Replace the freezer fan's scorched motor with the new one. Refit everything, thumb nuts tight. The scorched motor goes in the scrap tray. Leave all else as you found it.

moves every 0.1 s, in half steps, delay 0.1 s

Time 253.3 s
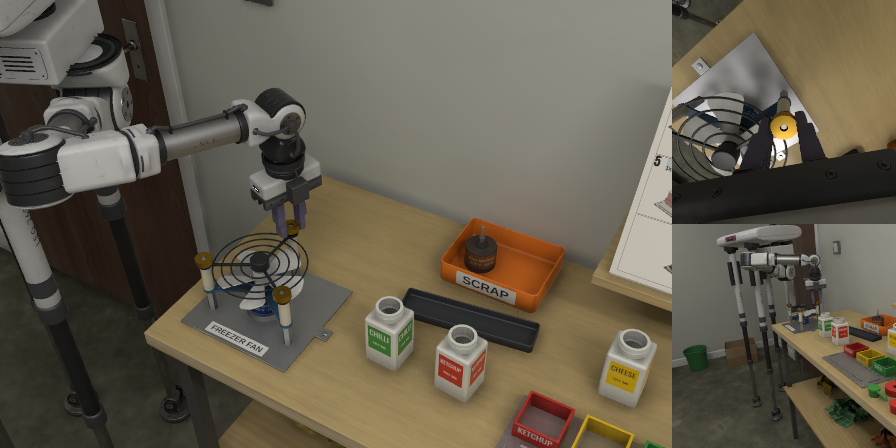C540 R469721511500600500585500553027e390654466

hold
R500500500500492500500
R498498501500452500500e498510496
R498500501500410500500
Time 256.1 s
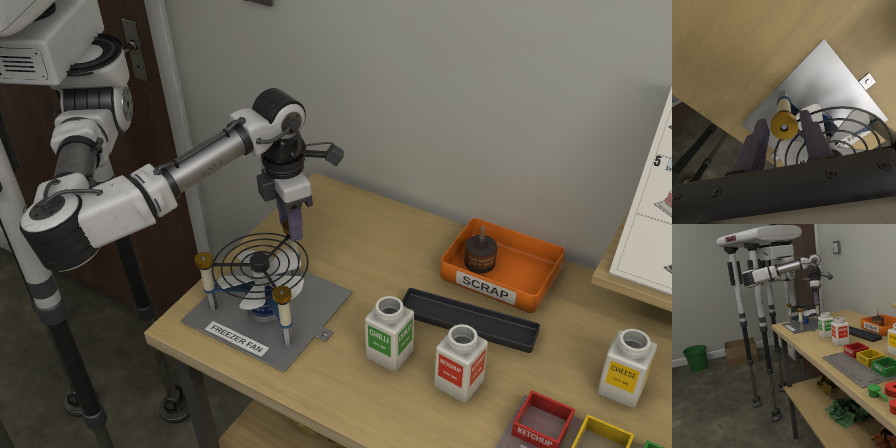C540 R469721510500600500543500410034e394678462

hold
hold
hold
R500500500500550500500
R500500500500598500500e496482500
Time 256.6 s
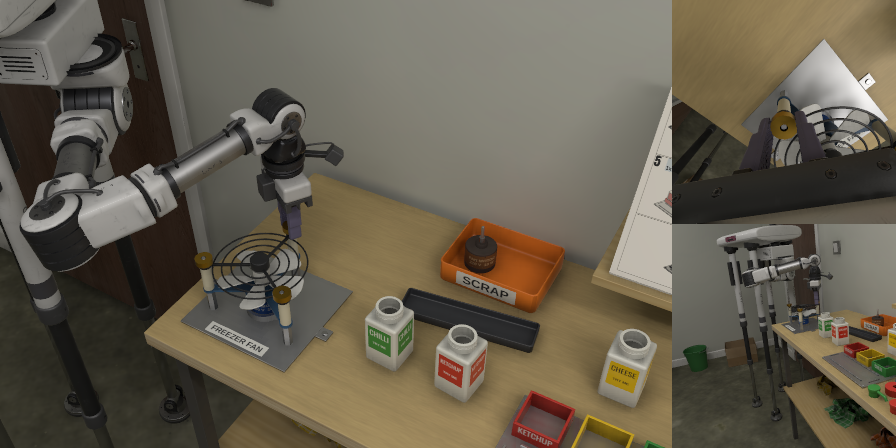C540 R469721510500600500543500410027e394678462

R500500500500616500500
R502500499500618500500e493478499
R502500499500620500500
R502500499500620500500e494476501
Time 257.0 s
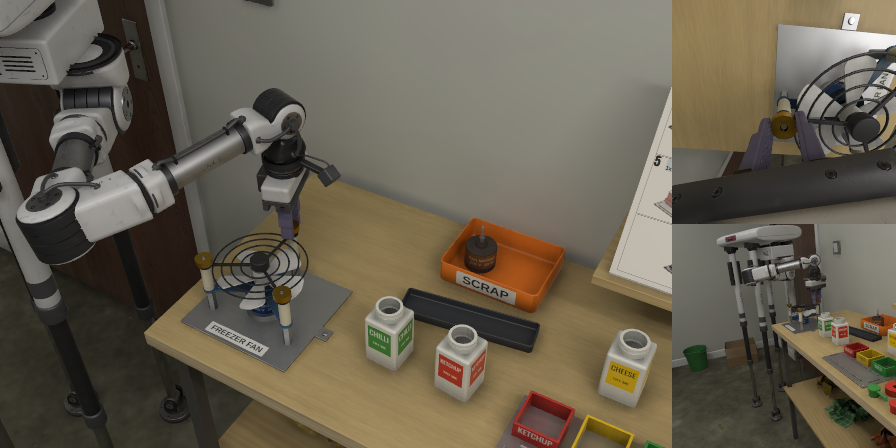C540 R469721510500600500465500406027e393674462

R499500498500618500500
R499500498500618500500e493470503
R499500498500618500500
R499500498500618500500e495472504
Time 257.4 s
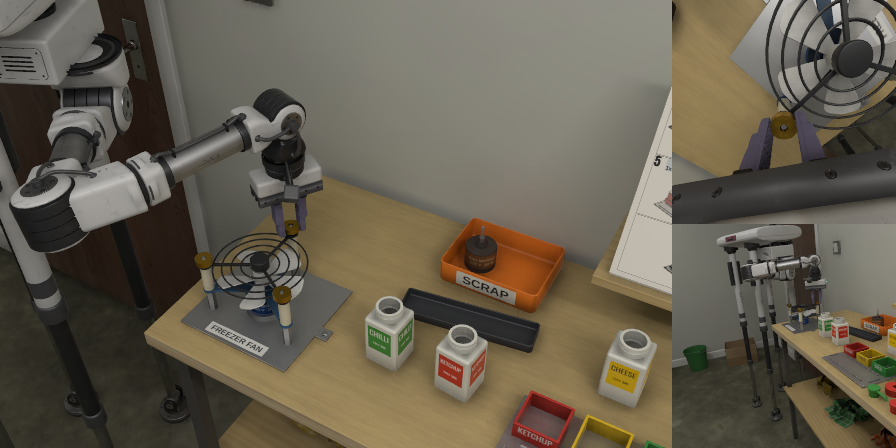C540 R469721510500600500409500458027e392669463

R499500498500620500500
R499500498500620500500e494468505
R499500498500618500500
R499500498500618500500e493464508
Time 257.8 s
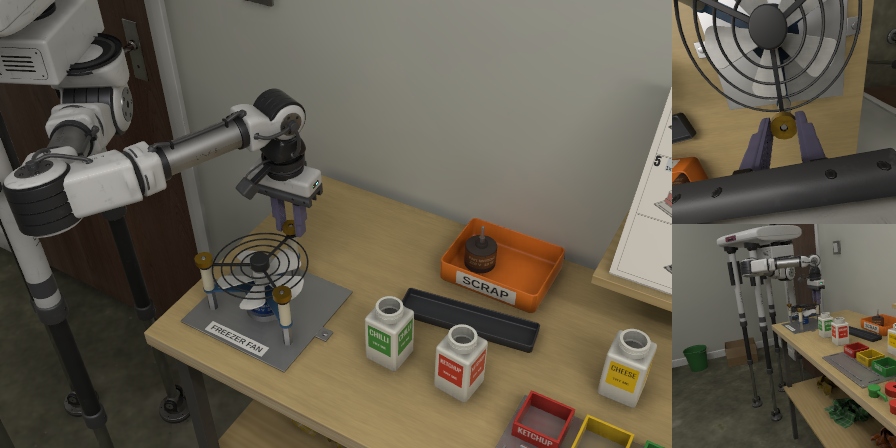C540 R469721510500600500416500555027e391662464

R499500498500618500500
R499500498500620500500e496462511
R499500498500620500500
R499500498500618500500e499492503
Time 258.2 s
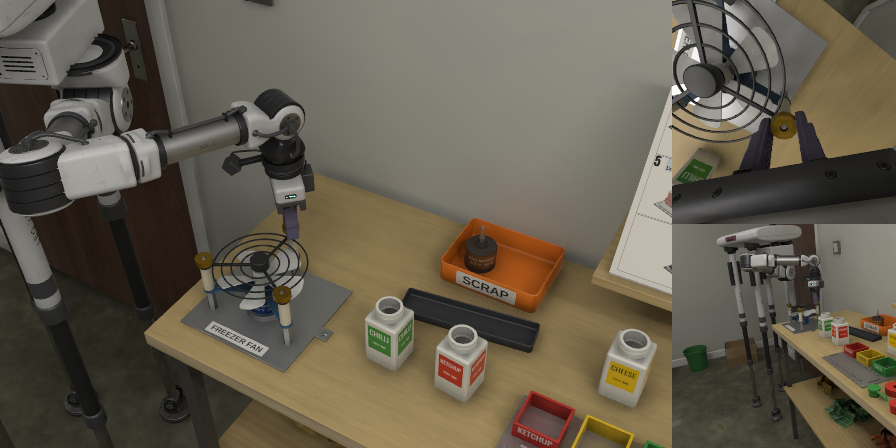C540 R469721511500600500490500599027e390655466

R499500498500618500500
R499500498500618500500e499492503
R499500498500618500500e499506498
R499500498500612500510
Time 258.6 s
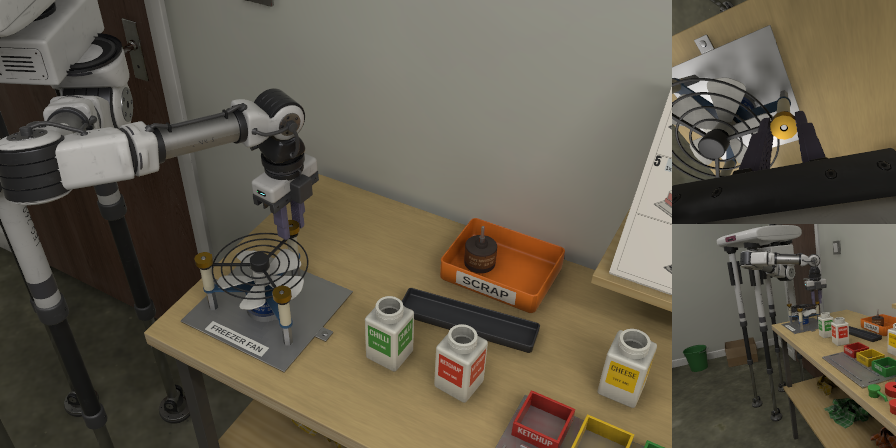C540 R469721511500600500571500571027e390652466

R499500498500570500500
R499500498500524500500
hold
R501500502500492500500
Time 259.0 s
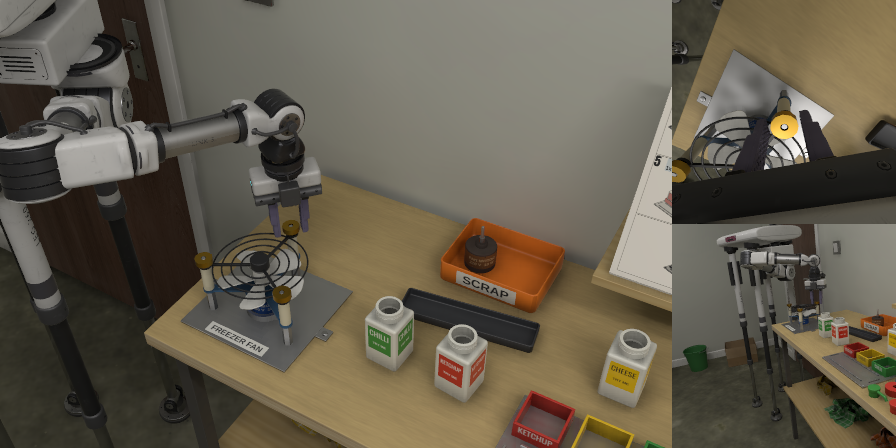C540 R468721510500600500597500525037e390652466

R501500502500452500500
R500500500500410500500e500528491
R500500500500390500500
R500500500500386500500e503530492
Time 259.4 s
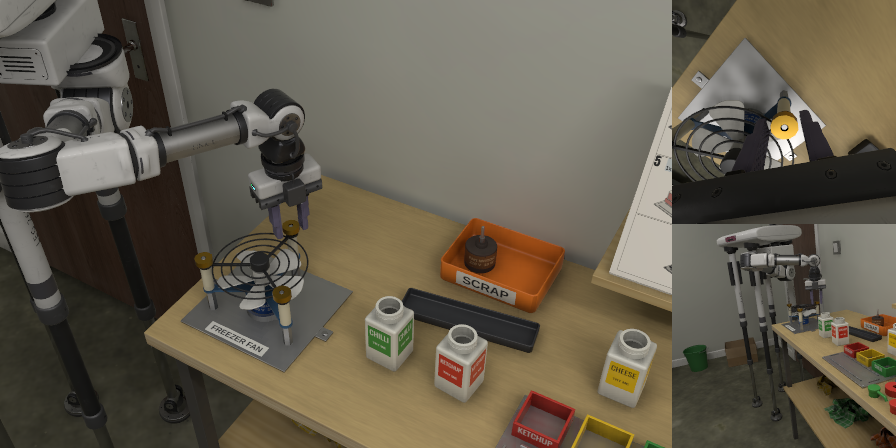C540 R469721510500600500588500548037e390655465

R500500500500386500500
R500500500500386500500
R500500500500386500500e507526497
R500500500498386501500
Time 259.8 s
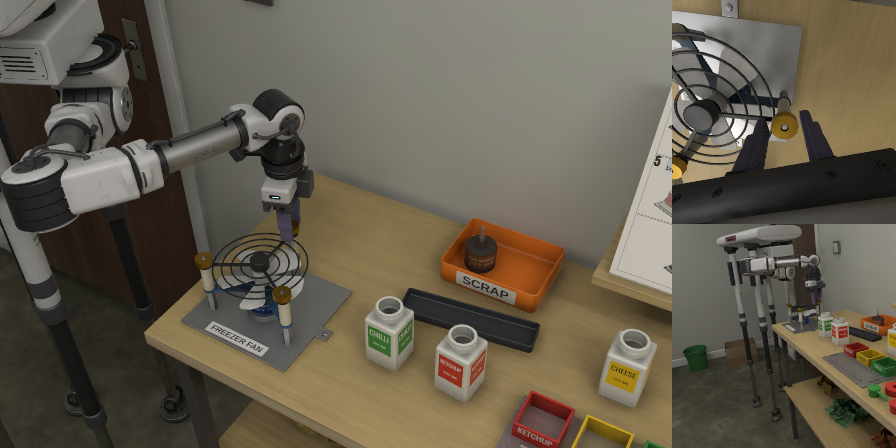C540 R468721510501600501522499598037e391663463

R500500500497386499500
R500502500500386500500e503524496
R500500500500388500500
R500500500500388500500
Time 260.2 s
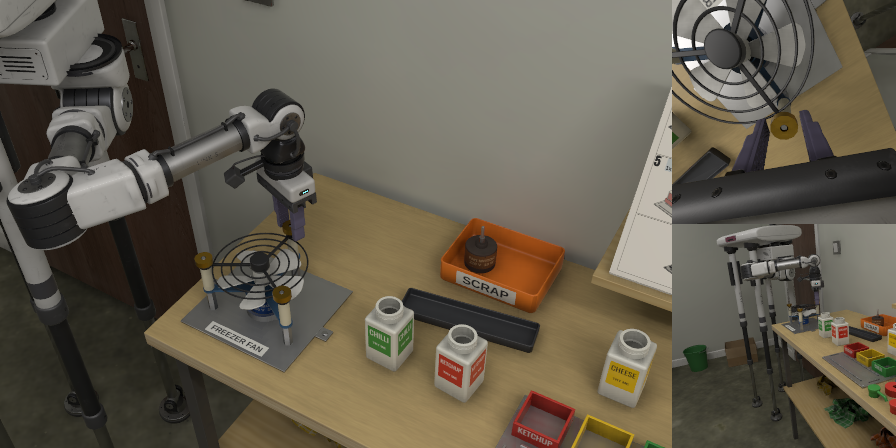C540 R469721510500600500432500574037e392669463

R500500500500386500500e506520499
R500500500500386500500
R500500500498386501500e506516499
R501502502500386500500
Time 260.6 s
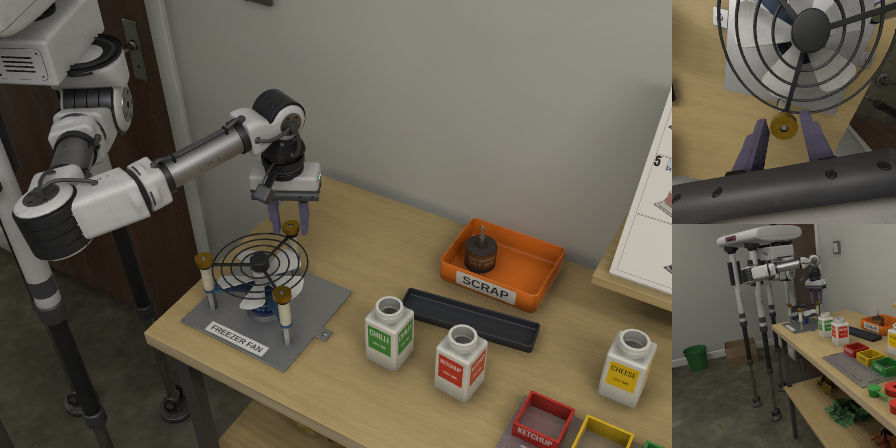C540 R468721510500600500400500498037e392674462

R501500502500386500500e506522499
R500500500500386500500e504514500
R499500498499386498500e494482501
R500500500500386500500e493480499
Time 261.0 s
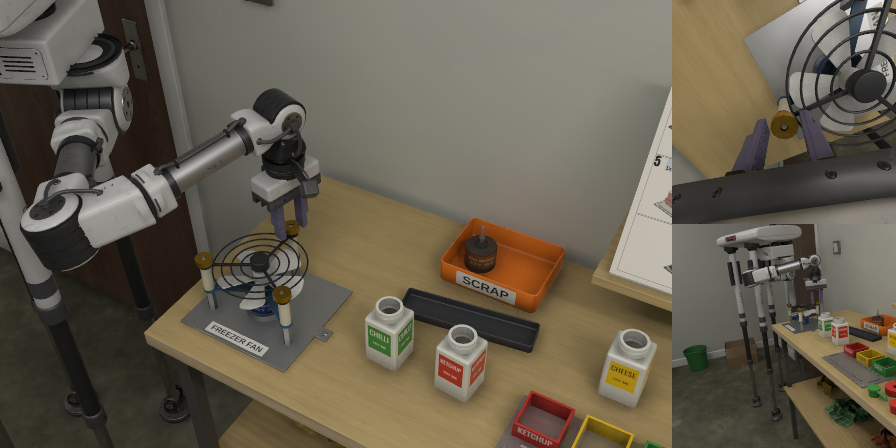C540 R469721510500600500429500430037e394678462

R500498500500386500500
R500500500500394500463e502516499
R500502500500434500500
R500500500
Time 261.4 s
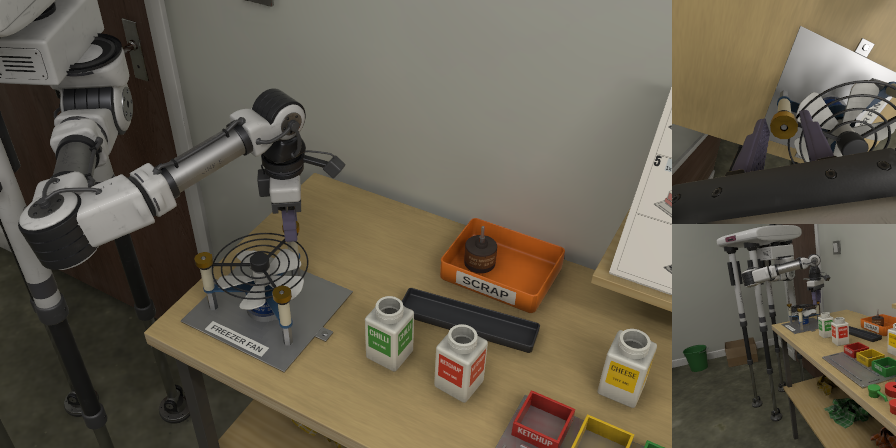C540 R469721510500600500515500401037e393677462

R500500500500496500500
hold
hold
hold
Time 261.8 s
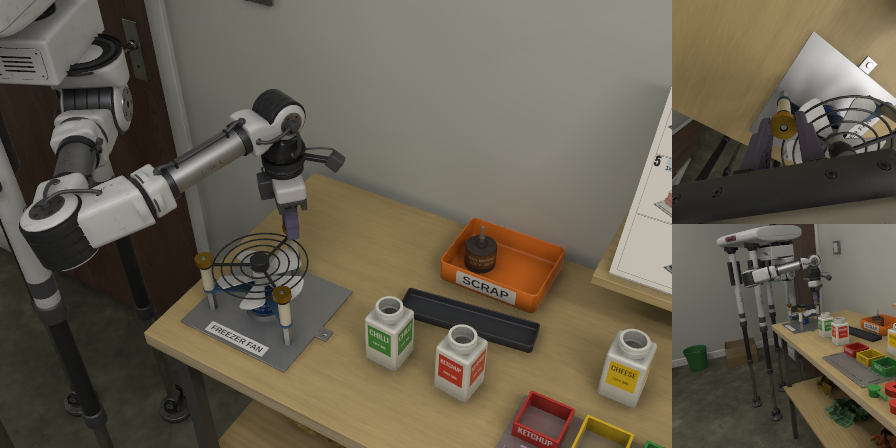C540 R468721510500600500525500403027e393678462

hold
R500500500500550500500
R500500500500600500500e496482500
R500500500500618500500
R500500500500618500500e494474501
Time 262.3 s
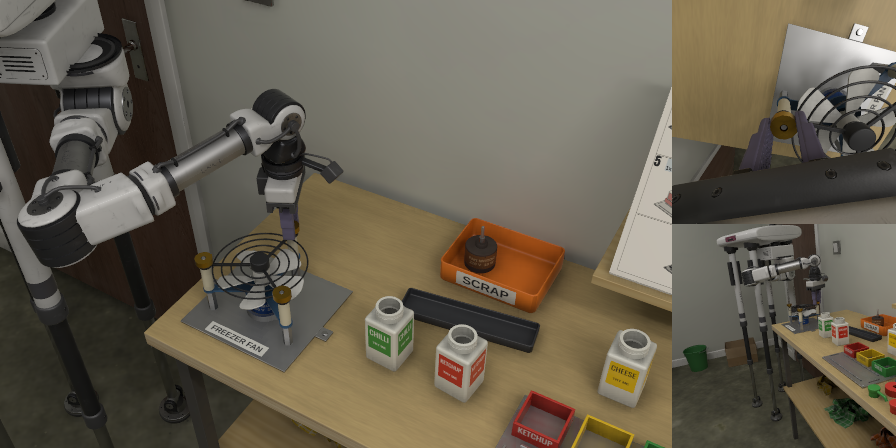C540 R468721510500600500489500401027e393676462

R500500500500618500500
R500500500500618500500e495472503
R500500500500618500500
R499500498500620500500e495474503
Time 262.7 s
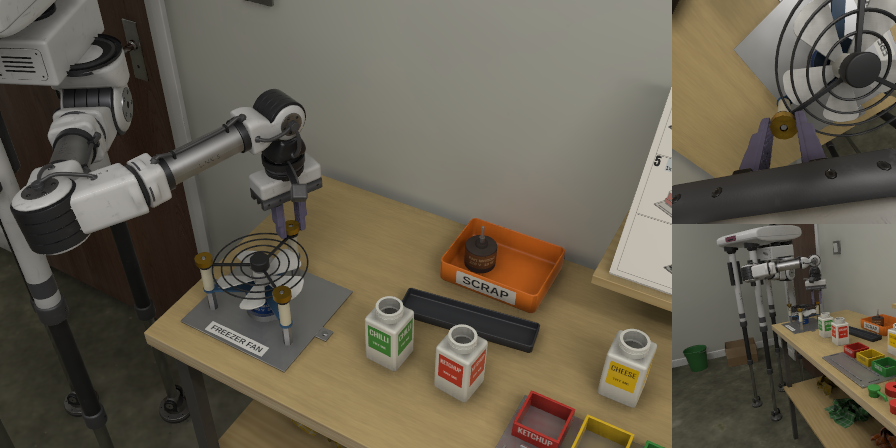C540 R469721510500600500411500455027e392671463

R499500498500620500500
R499500498500618500500e493472503
R499500498500618500500
R499500498500620500500e494470505
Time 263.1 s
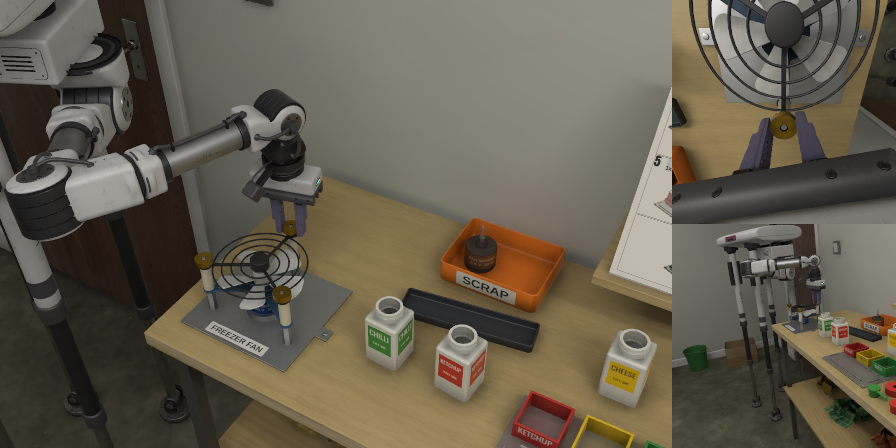C540 R469721510500600500405500531027e391665463

R499500498500620500500
R499498498500618500500e495464509
R499498498500618500500
R499498498500618500500e496462511
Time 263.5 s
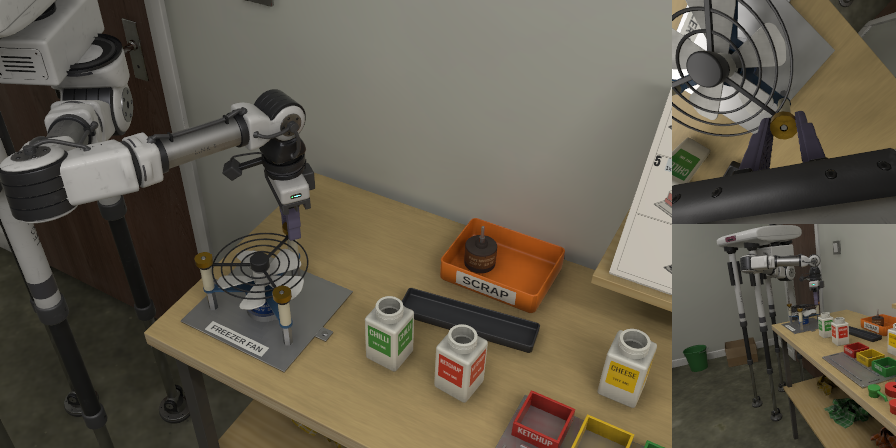C540 R469721510500600500475500597027e391658465

R499498498500618500500
R499498498500620500500e498496501
R499498498500620500500
R499498498500618500500e497500499
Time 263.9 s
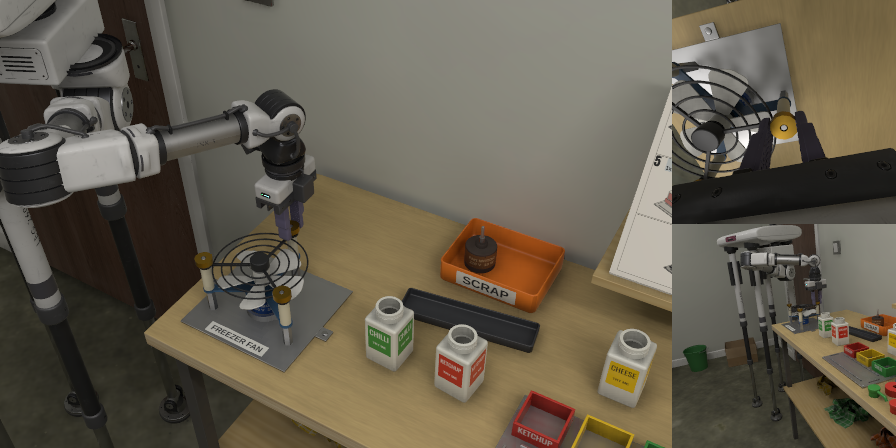C540 R469721510500600500560500580027e390654466

R499498498500618500500e497502499
R499498498500610500510
R499498498500570500500
hold
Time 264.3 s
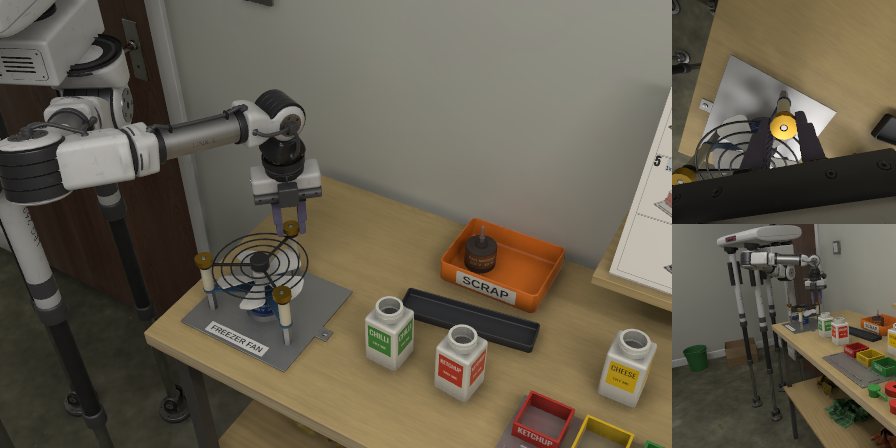C540 R469721510500600500599500511027e390653466

R499498498500504500500
hold
hold
R501502502500492500500
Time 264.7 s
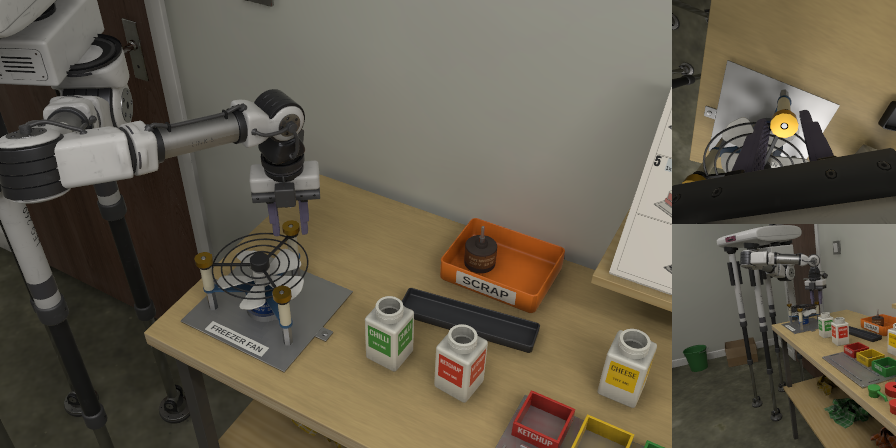C540 R468721510500600500600500505037e390652467

R501502502500452500500
R500500500500408500500e500526491
R500500500500390500500
R500500500500388500500e503530492
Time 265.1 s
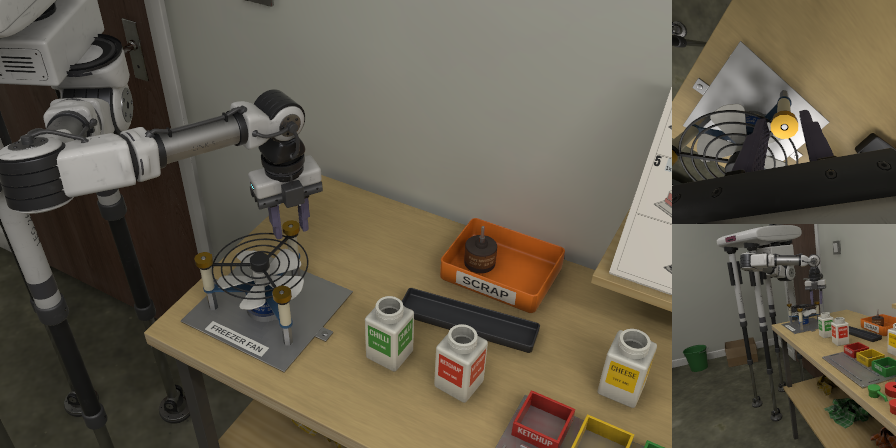C540 R469721510500600500587500549037e390655465

R501500502500386500500
R500500500500386500500e504530494
R500500500500386500500
R500500500498386501500e504526494
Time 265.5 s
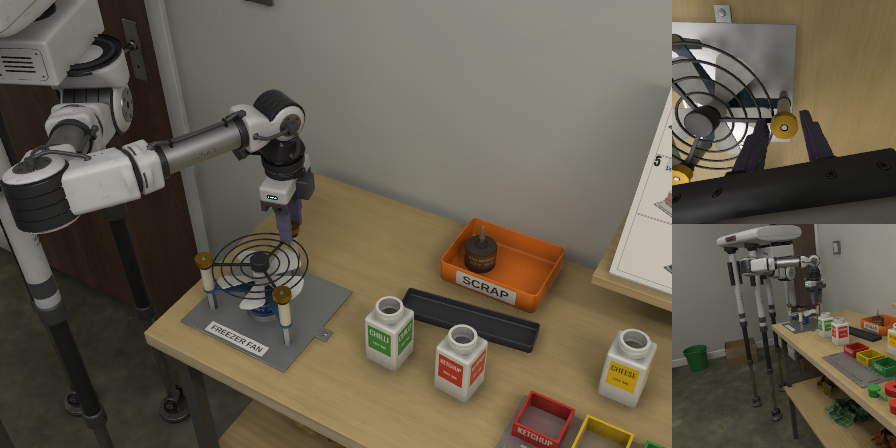C540 R469721510500600500520500598037e391662464

R500500500500386500500
R500500500500386500500e503522496
R500502500500386500500
R501500502500386500500
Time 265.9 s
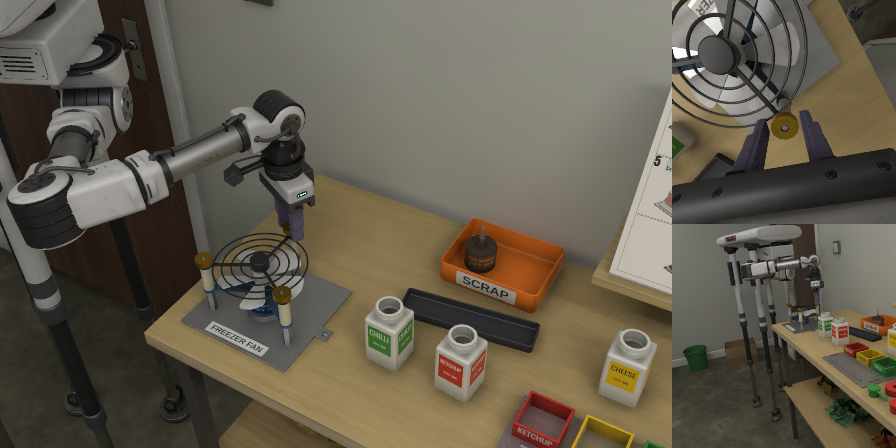C540 R469721510500600500439500579037e391668463

R500500500500386500500e504520498
R500500500499386498500
R500500500497386499500e504518498
R500500500498386501500
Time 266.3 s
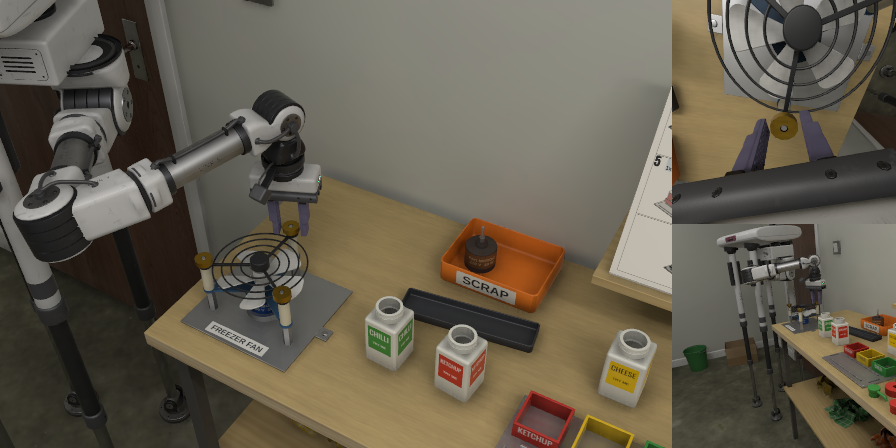C540 R469721510501600500400501506037e392674462

R500500500500388500500e504518500
R500500500500388500500
R500500500500386500500e500500500
R500500500500386500500e496476502
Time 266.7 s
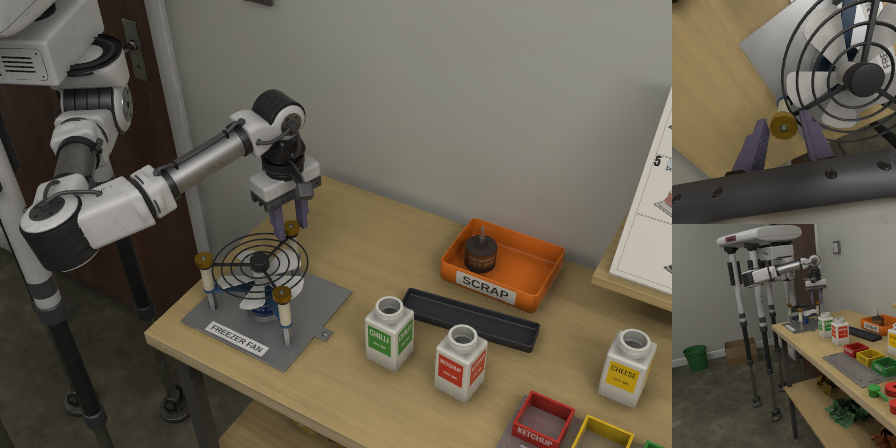C540 R469721510500600500430500428037e393678462

R500500500500386500500e496484500
R500500500500394500463
R500500500500434500500
R500500500500476500500
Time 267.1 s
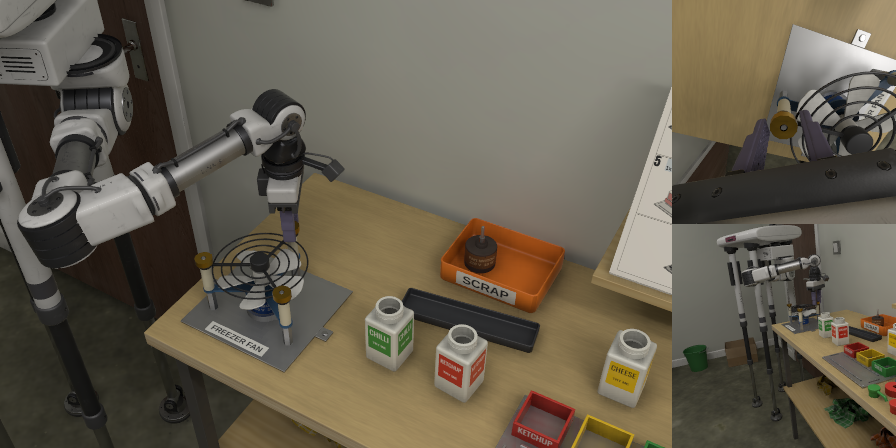C540 R469721510500600500502500400037e393676462

hold
R500500500
hold
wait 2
R500500500500546500500e498488501
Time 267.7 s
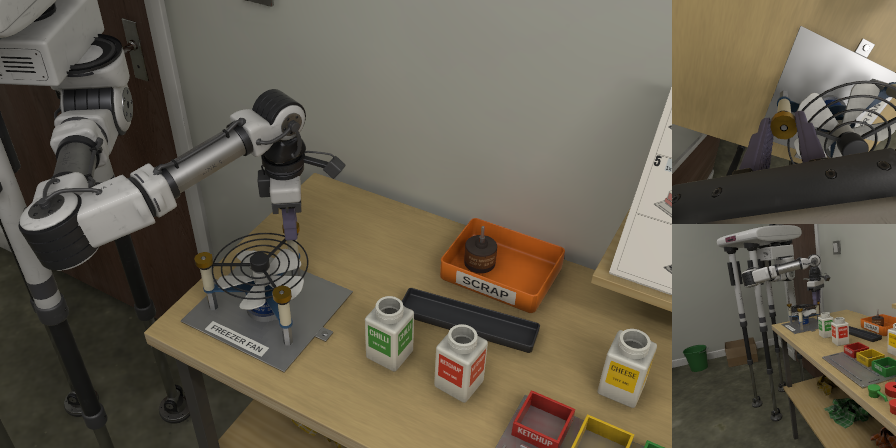C540 R469721510500600500506500400027e393677462

R500500500500592500500
R500500500500610500500e496482500
R500500500500610500500
R500500500500610500500e496476502
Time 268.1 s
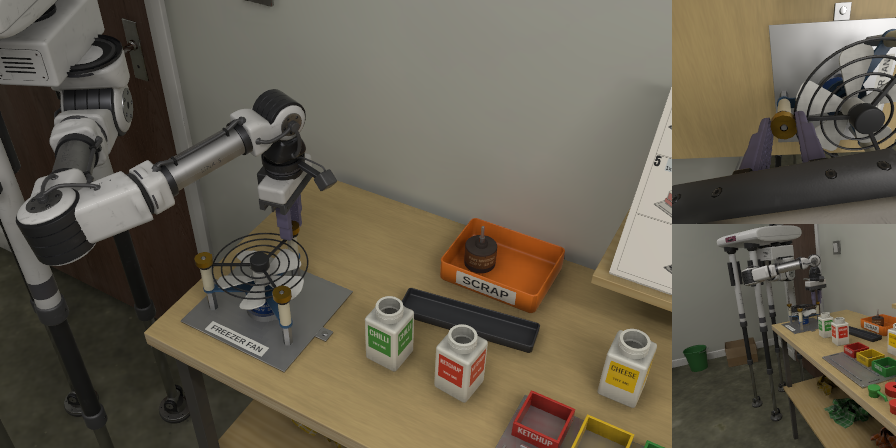C540 R469721510500600500463500407027e393675462

R500500500500610500500
R500500500500610500500e495474503
R499500498500610500500
R499500498500612500500e495476503
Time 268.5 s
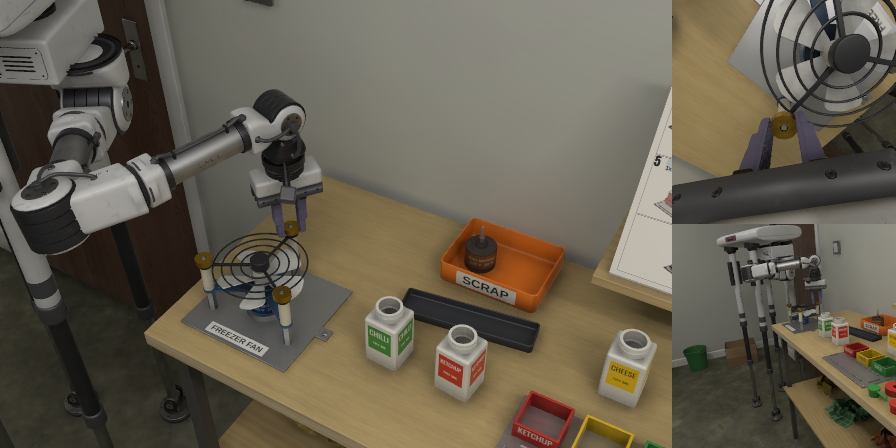C540 R469721510500600500403500474027e392670463

R499500498500612500500
R499500498500610500500e495472504
R499500498500610500500
R499500498500610500500e494466507
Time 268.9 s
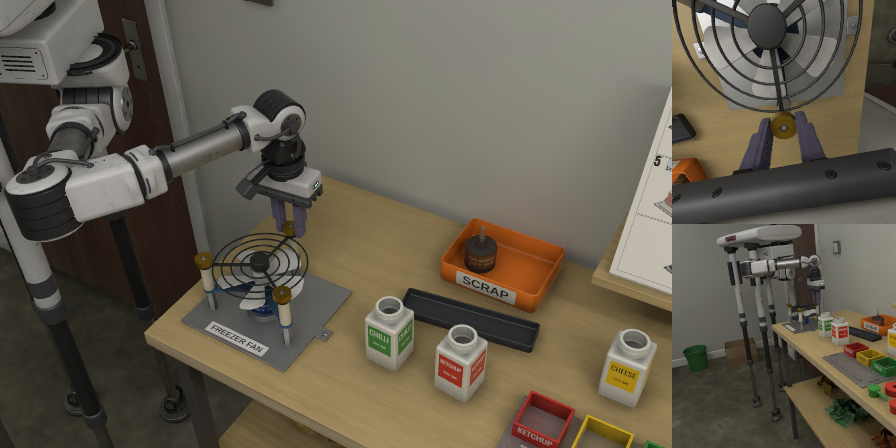C540 R469721510500600500411500545027e391664463

R499500498500612500500
R499500498500612500500e494470507
R499500498500610500500
R499500498500610500500e495466509
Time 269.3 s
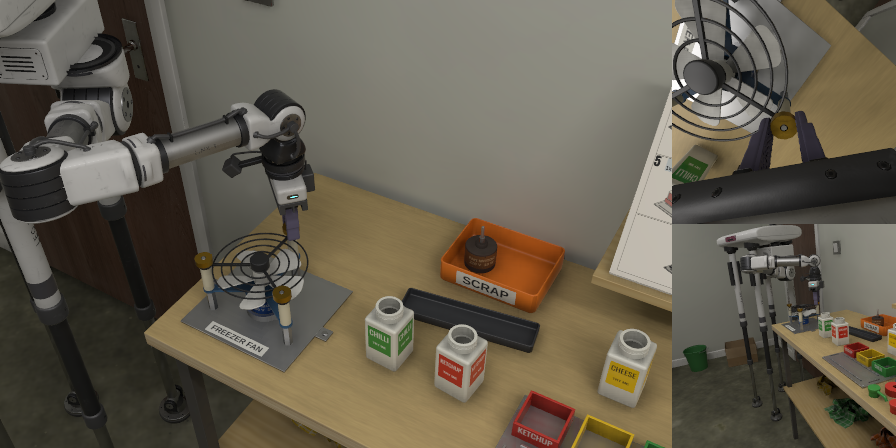C540 R469721510500600500484500599027e391658465

R499500498500610500500
R499500498500610500500e497500499
R499500498500610500500
R499500498500610500500
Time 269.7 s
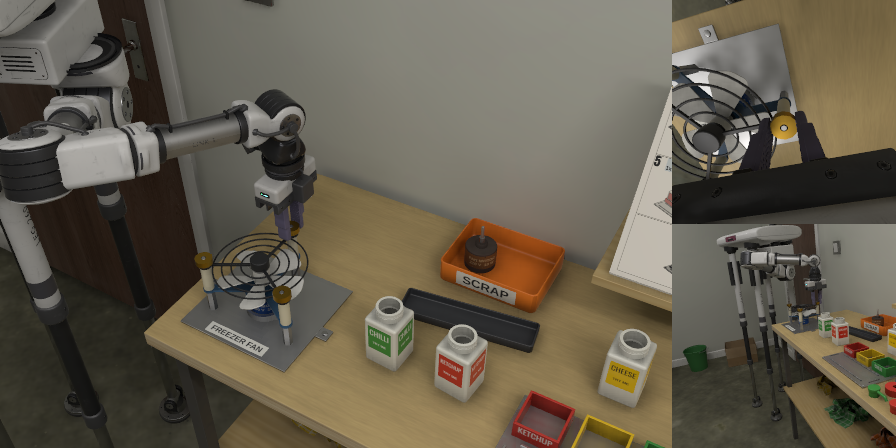C540 R469721511500600500553500585027e390653466

R499500498500612500500e499506498
R499500498500612500500
R499500498500610500500e500502500
R499500498500610500500e499504498
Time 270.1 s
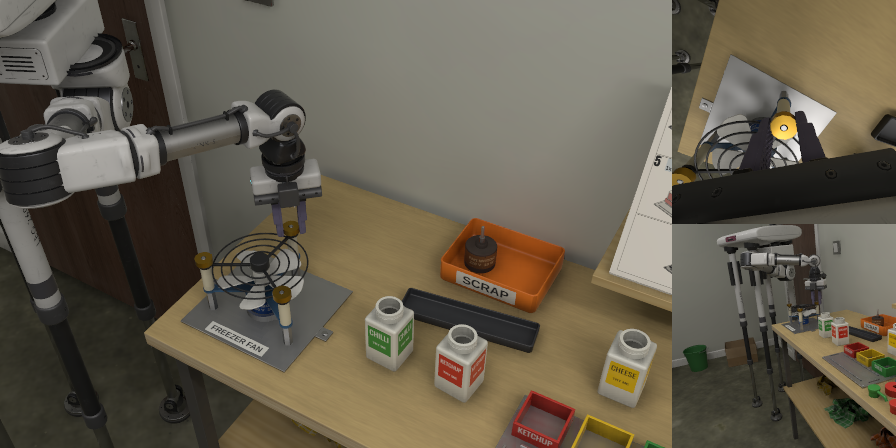C540 R469721511500600500600500508027e390653466

R499500498500606500500
R499500498500568500500
R500500500500528500500
hold
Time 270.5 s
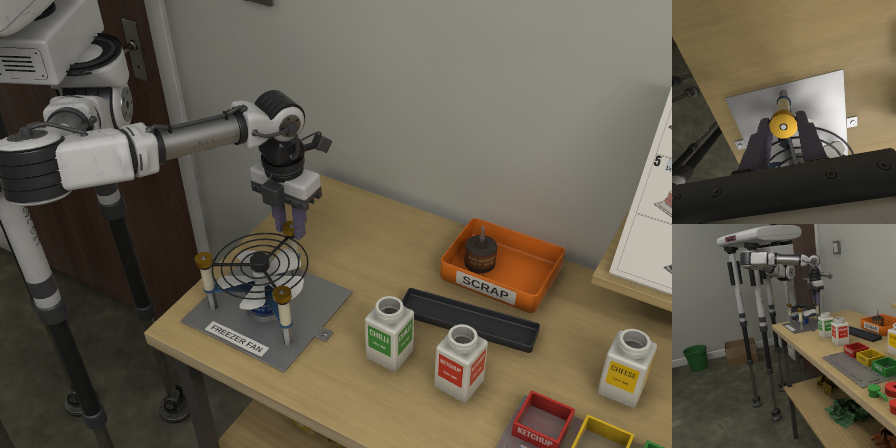C540 R468721510500600500584500446029e390652466

hold
R500500500500504500515
hold
hold
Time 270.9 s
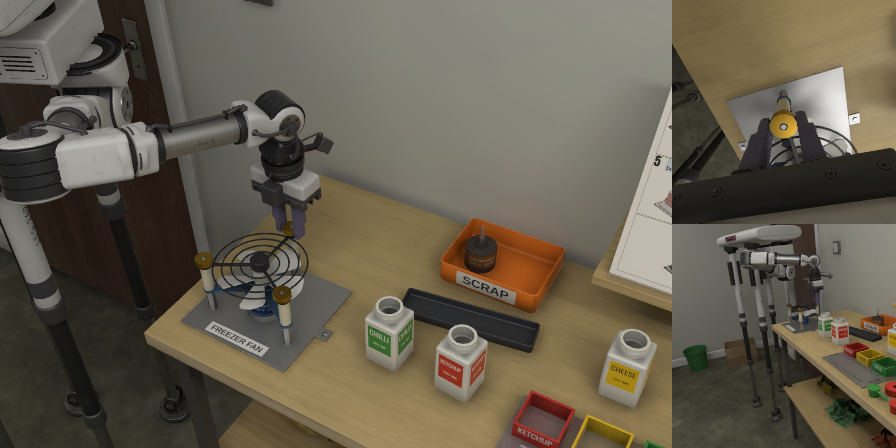C540 R468721510500600500581500442030e390652466

hold
hold
hold
R500476500
R500454500499498498500
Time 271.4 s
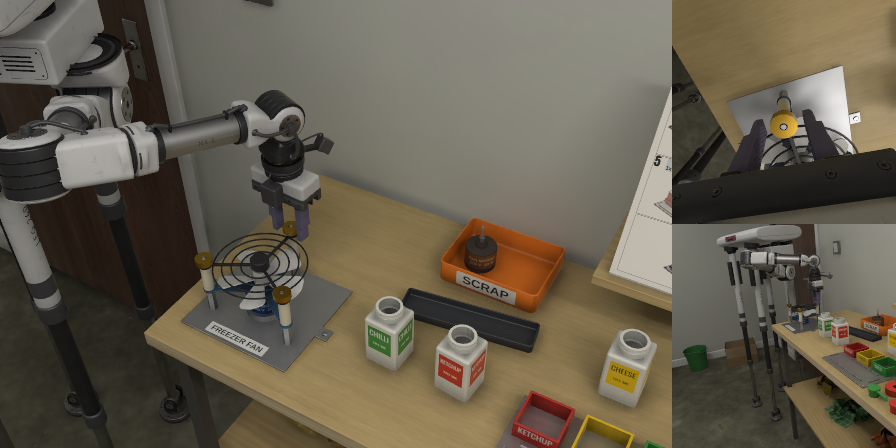C540 R468721510500600500581500441043e390652466

R498446501499490498500
R495446503500482500500
R493450503500478500500
R491452504500476500500e490484507
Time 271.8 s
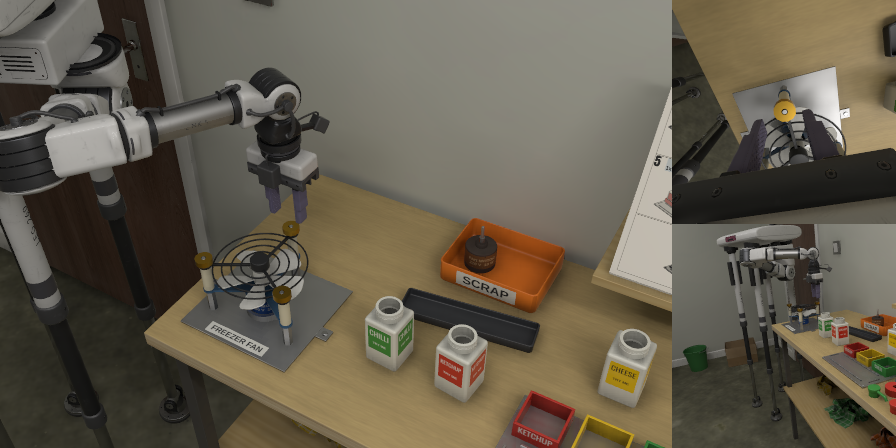C540 R468711511501600500585499447043e388649467

R486448507501472502500
R480444509501470502500
R477450513500472500500
R476456514500474500500
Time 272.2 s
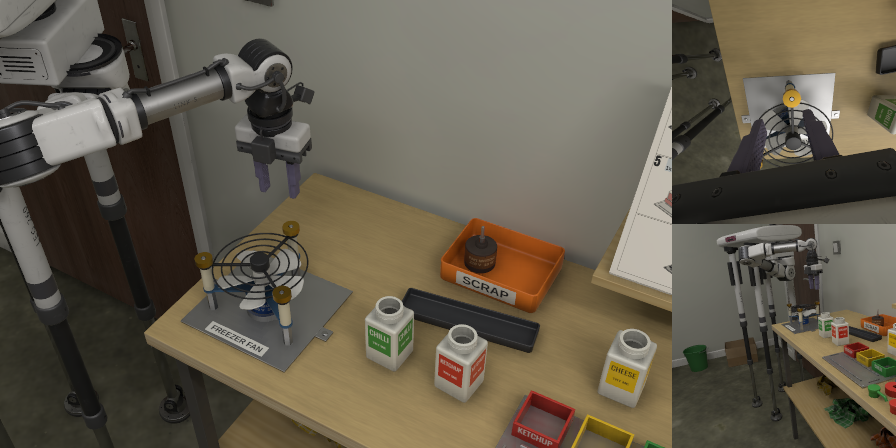C540 R465699512501600500594500465043e385646468

R473460513500474500500
R475464512500476500500
R484478508500486500500
hold
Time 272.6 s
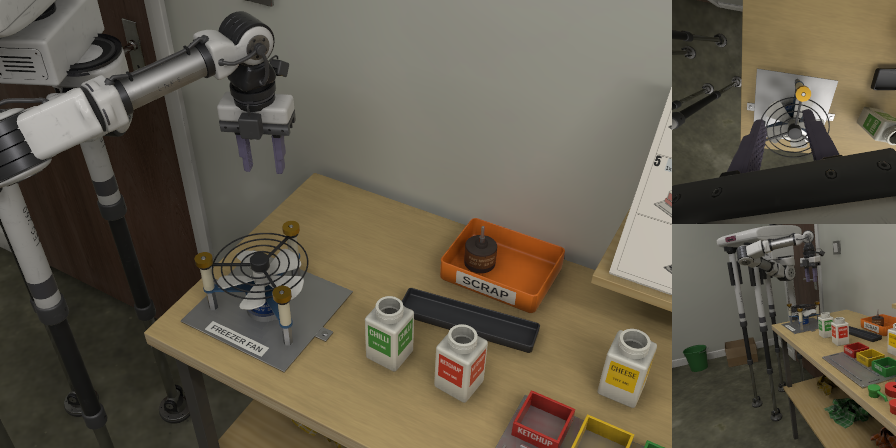C540 R460691515501600500598499482043e382646469

R500500500
hold
hold
hold
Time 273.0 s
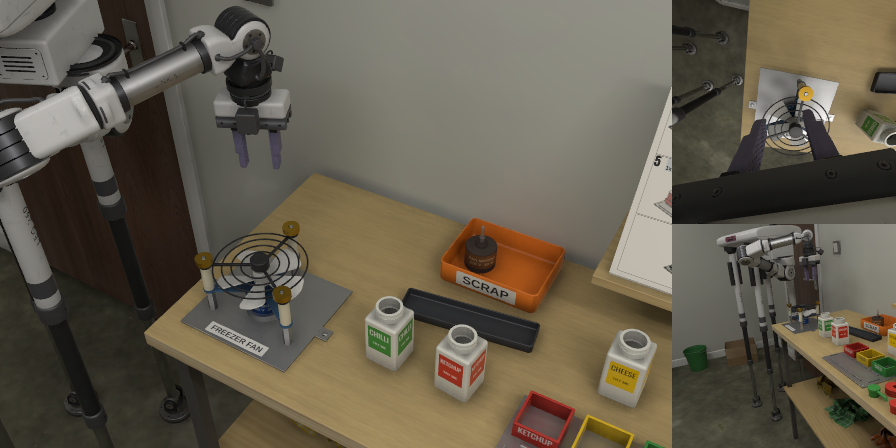C540 R458689515501600500599499486043e382646469

hold
hold
hold
hold
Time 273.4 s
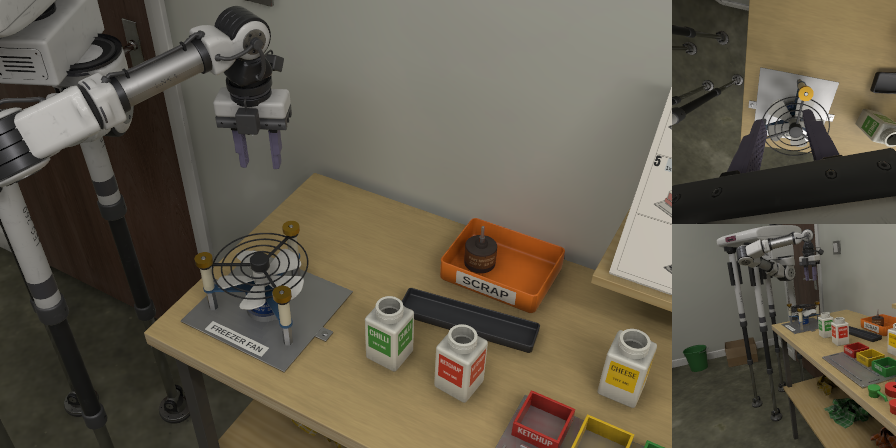C540 R458689515501600500599499486043e382646469

hold
hold
hold
hold
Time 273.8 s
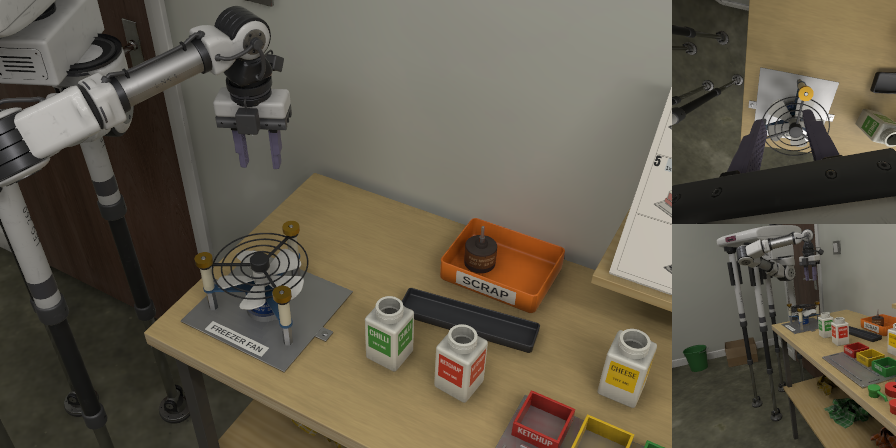C540 R458689515501600500599499486043e382646469

done
